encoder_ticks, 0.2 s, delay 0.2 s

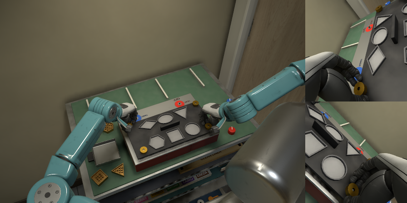R joints 134 29 -111 129 69 -74 102, 468 -76 934, 0 0 -100, 100 6 0, 26, tips 15 26 124, 24 67 125, 6 66 124. L joints 112 52 -93 98 95 -56 0, 591 202 934, 0 1 -100, -71 71 0, 30, tips 15 -24 125, 24 -69 125, 6 -69 125. Torso joints 188. Base. Camera 14 309 1683, 64 -23 -73, -37 -93 -3
3572,2377,791,3521,2837,1206,3204,26,15,26,124,24,67,125,6,66,124,3326,2644,987,3157,3128,1412,2051,30,15,-24,125,24,-69,125,6,-69,125,188,0,0,2048

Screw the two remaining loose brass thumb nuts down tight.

3558,2522,759,3482,2954,1520,2575,27,15,25,124,24,68,125,6,69,125,3359,2603,952,3290,2787,1245,2763,30,15,-24,125,24,-70,125,6,-69,125,188,0,0,2048
